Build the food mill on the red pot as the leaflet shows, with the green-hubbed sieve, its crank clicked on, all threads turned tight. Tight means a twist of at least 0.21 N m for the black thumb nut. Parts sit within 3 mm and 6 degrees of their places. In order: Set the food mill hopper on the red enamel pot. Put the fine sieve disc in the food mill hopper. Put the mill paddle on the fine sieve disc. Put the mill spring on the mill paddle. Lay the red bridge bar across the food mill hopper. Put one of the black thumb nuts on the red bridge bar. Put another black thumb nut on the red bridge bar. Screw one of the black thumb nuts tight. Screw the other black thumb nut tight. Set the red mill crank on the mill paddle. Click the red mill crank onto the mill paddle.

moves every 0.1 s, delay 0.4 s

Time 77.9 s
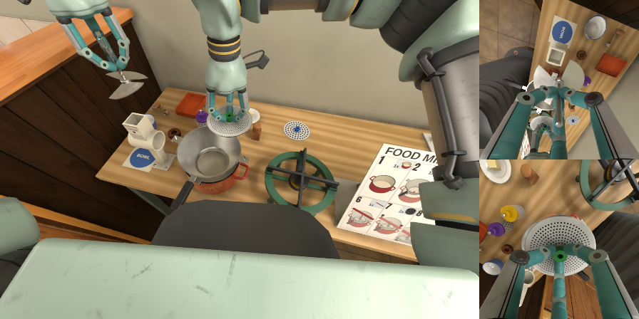C557 R491581335501600500494500400016t500485647i515508647m486508646e557519318 L433550348500600500446500584003t500509646i508495646m492495646e387518302 E504557

R489566497
R496556498t499512494i482492490m517490490
R499543497
R501526498
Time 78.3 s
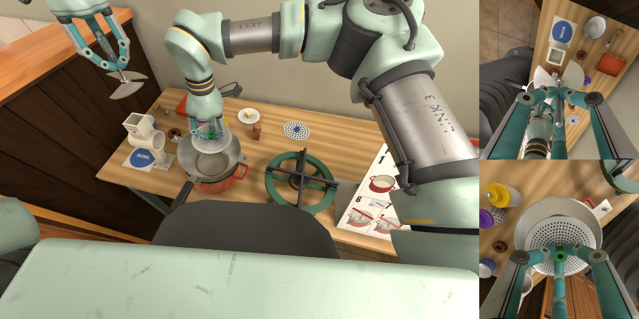C557 R479600335501600500495500400016t500485647i515508647m486508646e547532321 L433550348500600500446500584003t500509646i508495646m492495646e387518302 E504557

R501513498
hold
hold
hold
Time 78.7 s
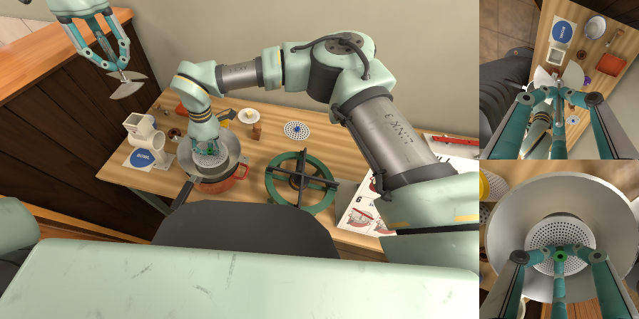C557 R477617334501600500495500400016t500485646i514509647m485508646e544543322 L433550348500600500446500584003t500509646i508495646m492495646e387518302 E504557

hold
R501499498
R501502498501500499500
R501504497
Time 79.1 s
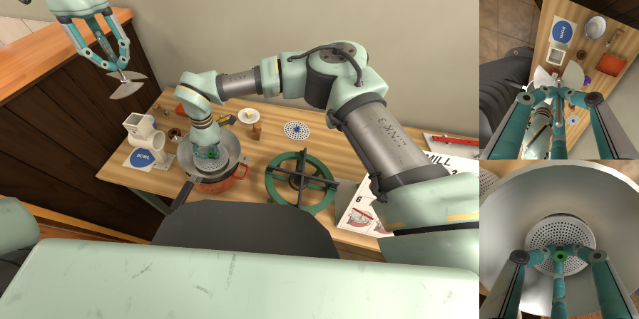C557 R477620334500600500495500400016t500485646i514509646m485508646e544544322 L433550348500600500446500584003t500509646i508495646m492495646e387518302 E504557

R501505497
R501506498
R501506498
R501507499t499512494i483490490m518491490
R501506499
R501506499
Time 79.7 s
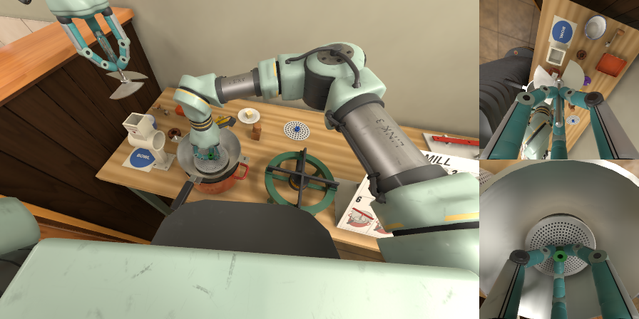C557 R477621334501600500495501400016t500485646i514509646m485508646e544545322 L433550348500600500446500584003t500509646i508495646m492495646e387518302 E504557

R501506499
R501506498
R501507498
R501505498
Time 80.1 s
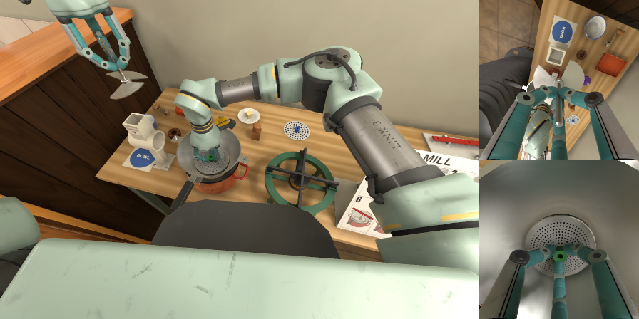C557 R477624334501600501495501400016t500485646i515508647m486509646e543546322 L433550348500600500446500584003t500509646i508495646m492495646e387518302 E504557

R501503499
hold
hold
Rt499512495i482492490
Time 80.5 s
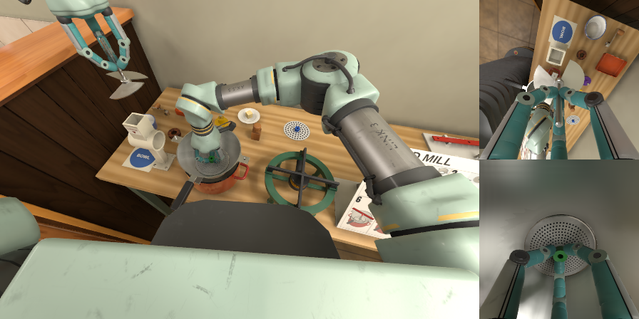C557 R477626334502600501495501400016t500485646i515508647m486509646e543548322 L433550348500600500446500584003t500509646i508495646m492495646e387518302 E504557

hold
hold
Rt500506497i491496495m509495495
Rt500500499i500499500m501500500
Rt500498500i501500500m499501500
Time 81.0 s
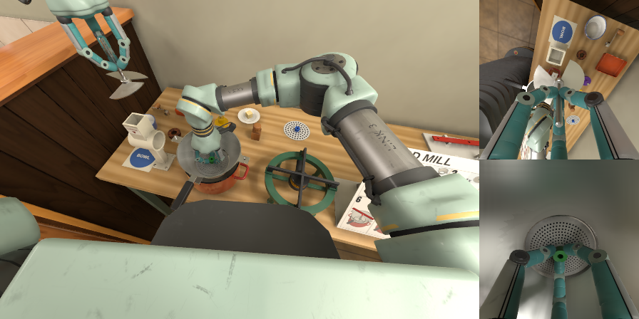C557 R477627334502600501495501400016t500485647i515508647m486509646e543548322 L433550348500600500446500584003t500509646i508495646m492495646e387518302 E504557

Rt500497500i502501500m498501500
Rt500497500i503502500m497502500
Rt500492500i506504500m494504500
Ri505503500m495503500
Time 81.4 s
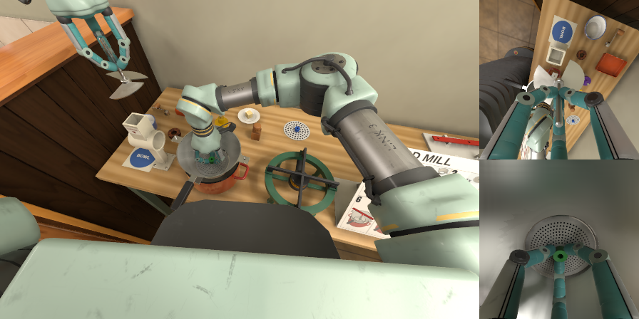C557 R477627334501600501495501400019t500484647i516509647m485510647e543548322 L433550348500600500446500584003t500509646i508495646m492495646e387518302 E504557

Ri503502500m497501500
hold
hold
hold
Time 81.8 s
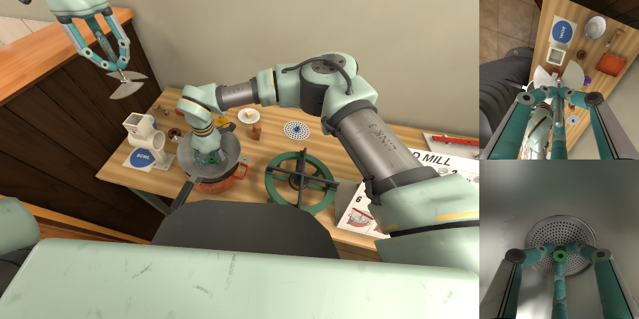C557 R477627334501600501495501400031t500477647i521512647m480513647e543548322 L433550348500600500446500584003t500509646i508495646m492495646e387518302 E504557

hold
R501487498
R501474498
R501455498
R501441498 L503499498500501500500
R505432498501501500500 L510503495500507500500
R512428496500502500500t500496500i503502500m497502500 L518509493500514500500
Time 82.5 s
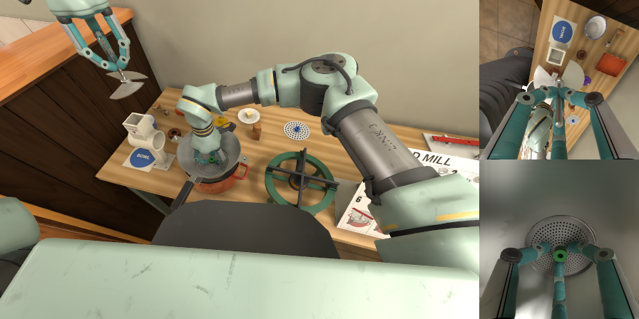C557 R477625334501600501495501400034t500475647i522512647m479512647e543547322 L433550348500600500446500584003t500509646i508495646m492495646e387518302 E504557

R524431495500504500500m496502500 L527514490500521500500
R537436493500506500500t500496500i503502500m496502500 L532517489500525500500
R550446491500508500500 L535519488500528500500
R560456490500509500500e557475492 L536520487500529500500
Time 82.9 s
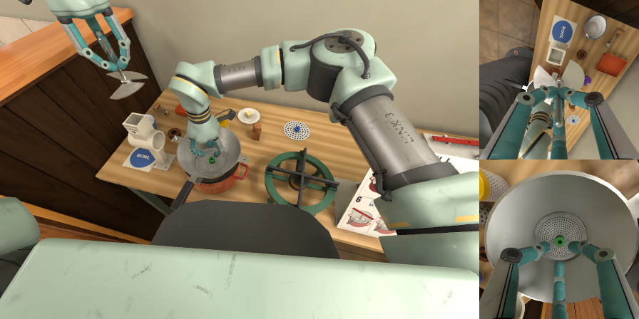C557 R477609334501600501495501400034t500475647i522512647m479512647e546534321 L434550348500600500449500586003t500509646i508495646m492495646e388518302 E504557

R567467489500510500500 L536520487500529500500
R570475489500511500500 L536520487500529500500
R572479489499512500500 L535520487500529500500
R573481488499512500500 L535520487500529499500
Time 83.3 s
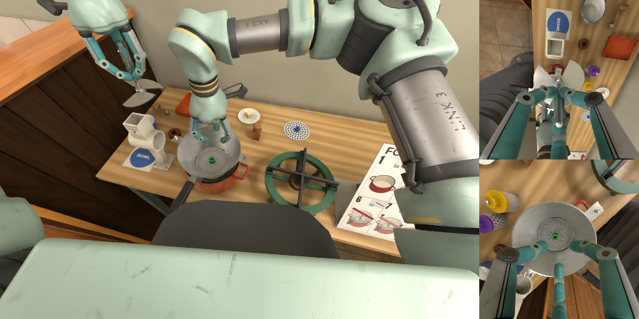C557 R488590332501600501488501401042t500470647i525514647m475515647e559522319 L443556345500600500472500596003t500509646i508495646m492495646e390521306 E504557

R574481488499512500500 L535520487500529499500
R574481488500512500500 L535520487500529499500
R574481488500512500500 L536520487500529500500
R573482488500511500500 L536522487500529500500
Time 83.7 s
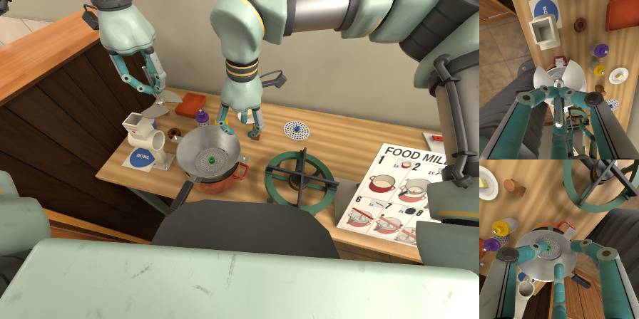C557 R509582329501600501477501403043t500470647i525514647m474515647e580518314 L453563341500600500503500600003t500509646i508495646m492495646e394524311 E504557

R573482488500511500500 L536530487500529500500
R573482488500512500500 L534539488500528500500
R573481489500512500500 L529552489500524500500
R573481489499512500500 L522561491500519499500
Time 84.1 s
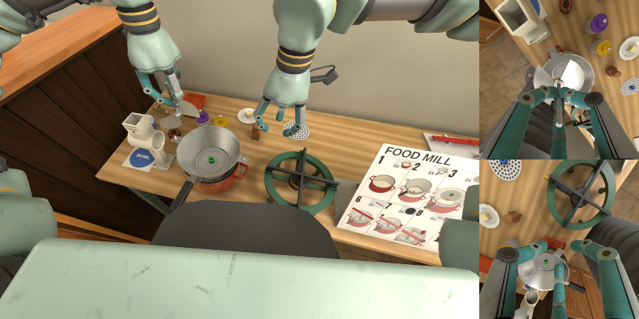C557 R531576326501600501465501406043t500470647i525514647m474515647e601516304 L463569338500600500533500594003t500509646i508495646m492495646e400528316 E504557

R572481489499512500500 L514567494500513499500
R571482488499512500500 L508567496e505549507
R570482488500511500500 L503557497
R567482489500511499500 L501544497
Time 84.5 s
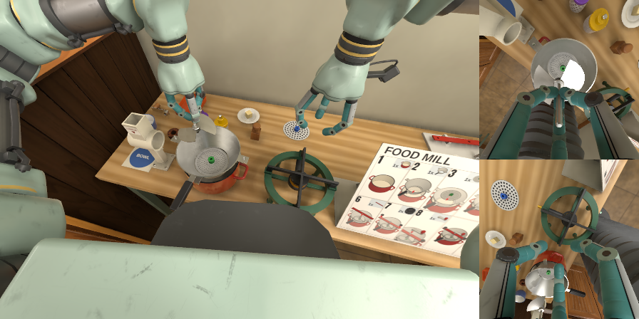C557 R553571322500600501453501412043t500470647i525514647m474515647e618515289 L473582335500600500559500581003t500509646i508495646m492495646e406536321 E504557

R557485490500509499500 L500527498
R544488492500507499500 L499514498
R527492495
hold
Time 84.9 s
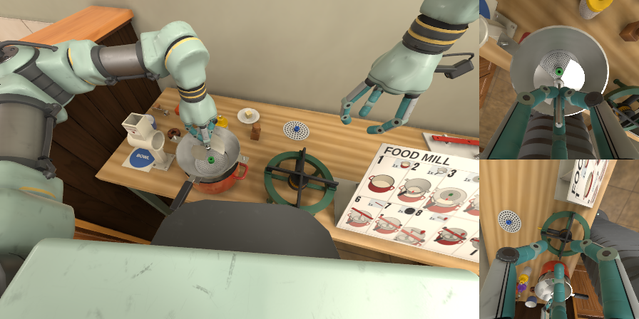C557 R575566319500600500443500418043t500470647i525514647m474515647e630517272 L476602333500600500566500575003t500509646i508495646m492495646e407549323 E504557

hold
R500498499500501500500
hold
hold
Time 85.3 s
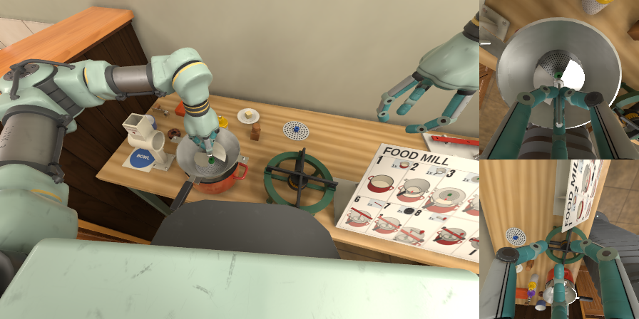C557 R589563317500600500437500422043t500470647i525514647m474515647e634519265 L476608333500600500566500575003t500509646i508495646m492495646e406552323 E504557

hold
hold
R498499498
R497499498 L497498500
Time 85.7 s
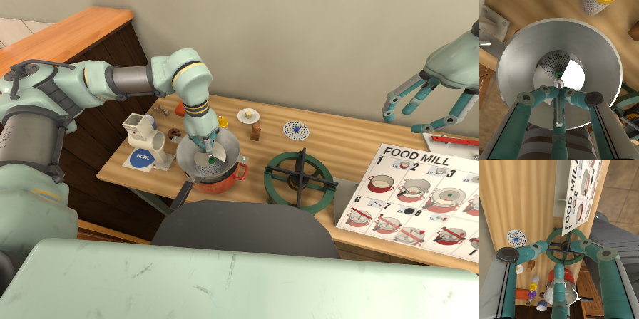C557 R590563317500600500436500423043t500470647i525514647m474515647e635519264 L476608333501600500566500575003t500509646i508495646m492495646e406552323 E504557

hold
R497498499
hold
hold
hold
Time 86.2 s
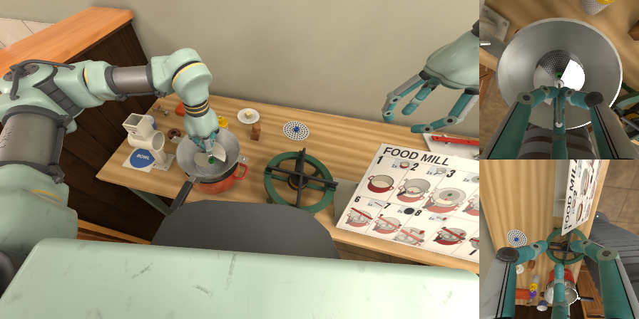C557 R590563317500600500436500423043t500470647i525514647m474515647e635519264 L476608334500600500566500576003t500509646i508495646m492495646e406552323 E504557

hold
L500501499
L501503500500499500500
L501505500500498500500
L501506500
L500506499
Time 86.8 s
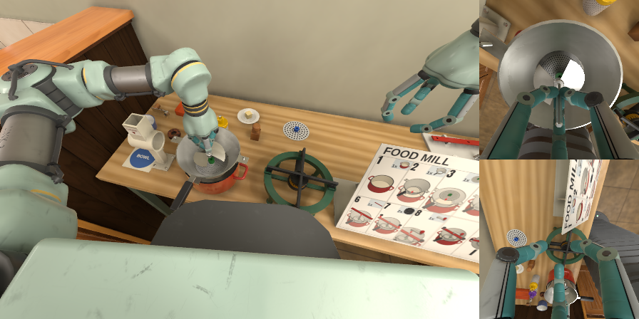C557 R589563317500600500436500423043t500470647i525514647m474515647e634519265 L476608334501600500566500575003t500509646i508495646m492495646e406552323 E504557

L499507499
L499506499
L499507499
L499506499
